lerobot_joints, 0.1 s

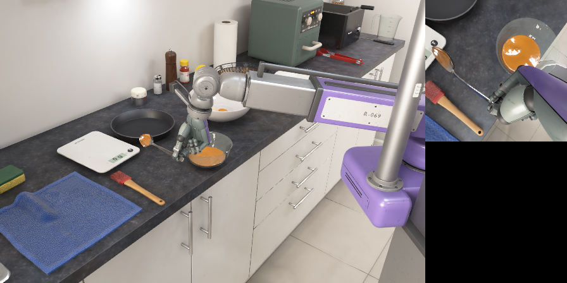R joints -83 98 149 -2 -86 128, 123 699 1004, -38 58 -72, 61 -43 -67, 0, tips 15 41 122, 22 53 121, 6 51 123, -8 28 65, -16 31 56. Torso joints 631. Camera -855 725 1606, 86 -11 -50, -11 -99 2
{"j1.pos": -83.5, "j2.pos": 98.3, "j3.pos": 148.5, "j4.pos": -2.3, "j5.pos": -86.0, "j6.pos": 128.3, "grip.pos": 0, "thumb_x.pos": 14.7, "thumb_y.pos": 40.8, "thumb_z.pos": 122.1, "index_x.pos": 22.4, "index_y.pos": 52.8, "index_z.pos": 120.6, "middle_x.pos": 5.8, "middle_y.pos": 50.8, "middle_z.pos": 123.1, "ring_x.pos": -7.6, "ring_y.pos": 28.4, "ring_z.pos": 64.8, "little_x.pos": -16.4, "little_y.pos": 30.6, "little_z.pos": 56.5, "t1.pos": 630.7}

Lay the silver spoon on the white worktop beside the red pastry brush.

{"j1.pos": -85.4, "j2.pos": 94.9, "j3.pos": 163.8, "j4.pos": -2.7, "j5.pos": -83.9, "j6.pos": 131.3, "grip.pos": 0, "thumb_x.pos": 18.9, "thumb_y.pos": 77.9, "thumb_z.pos": 99.1, "index_x.pos": 19.0, "index_y.pos": 33.4, "index_z.pos": 111.5, "middle_x.pos": 4.1, "middle_y.pos": 30.2, "middle_z.pos": 109.9, "ring_x.pos": -7.9, "ring_y.pos": 28.2, "ring_z.pos": 63.5, "little_x.pos": -16.0, "little_y.pos": 30.6, "little_z.pos": 57.3, "t1.pos": 630.8}
